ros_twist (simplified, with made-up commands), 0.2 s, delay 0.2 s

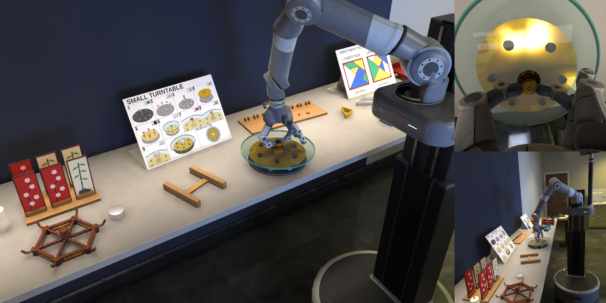R 278 -427 81, -6 0 -100, -100 6 6, 22, tips 0 -25 157, 30 102 174, 0 20 159, -30 99 175. Base. Camera 1102 822 972, -37 -77 -53, -89 45 -4

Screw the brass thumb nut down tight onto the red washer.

twist: {linear: {x: 0.005, y: 0.003, z: 0.000}, angular: {x: -0.01, y: 0.00, z: -2.13}}
gripper: {position: 0.008}
thumb: {thumb_x: 0.000, thumb_y: 0.000, thumb_z: 0.000}
index: {index_x: 0.000, index_y: 0.000, index_z: 0.000}
middle: {middle_x: 0.000, middle_y: 0.000, middle_z: 0.000}
ring: {ring_x: 0.000, ring_y: 0.000, ring_z: 0.000}
cmd_vel: {linear: {x: 0.000, y: 0.000}, angular: {z: 0.00}}
